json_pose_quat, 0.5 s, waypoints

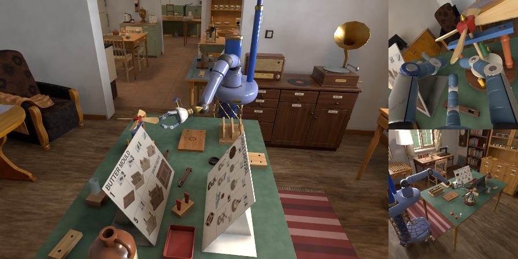R 708 -404 187, 50 -86 -15, -46 -12 -88, 26, tips 0 -21 147, 18 11 147, -18 11 147. Base. Camera 1866 -124 801, -87 -8 -49, -9 100 1
{"arm": {"position": [0.708, -0.404, 0.187], "rotation": [0.015, -0.364, 0.664, -0.653], "gripper": 0.026, "thumb": [0.000, -0.021, 0.147], "index": [0.018, 0.011, 0.147], "middle": [-0.018, 0.011, 0.147]}, "base": [0.000, 0.000, 0.000]}

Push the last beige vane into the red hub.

{"arm": {"position": [0.707, -0.398, 0.187], "rotation": [0.014, -0.364, 0.665, -0.652], "thumb": [0.000, -0.022, 0.147]}}
